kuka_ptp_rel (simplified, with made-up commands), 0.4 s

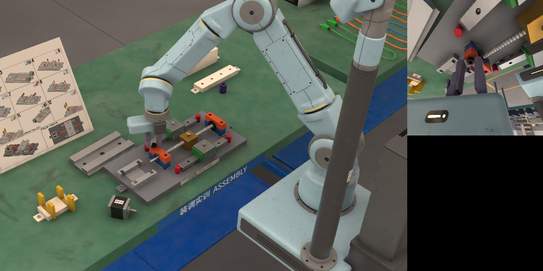R joints -14 34 22 111 -31 45 -116, 470 241 78, 0 0 -100, -46 -89 0, 18. Torso joints 526. Base. Camera -554 1141 1217, 53 -56 -63, -70 -71 4

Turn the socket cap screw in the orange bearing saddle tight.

PTP_REL {A1 7.22, A2 2.90, A3 10.22, A4 -1.17, A5 -10.71, A6 3.81, A7 -36.89}
